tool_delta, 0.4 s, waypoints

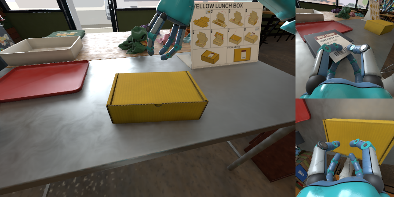R 26 113 321, -37 93 -2, 70 27 -66, 35, tips 0 -24 123, 25 0 123, 0 24 123, -25 0 123. L -519 217 99, 52 14 84, 58 -78 -23, 20, tips 0 17 122, 17 0 122, 0 -16 122, -16 0 122. Base. Head 0 42. Camera 289, 0 67 74, 100 0 0

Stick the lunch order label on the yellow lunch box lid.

R500500501500500500484t500509500i491500501m500491500r509500501 L501501501500500500491t500493501i496500502m500504502r504500502 B500500500
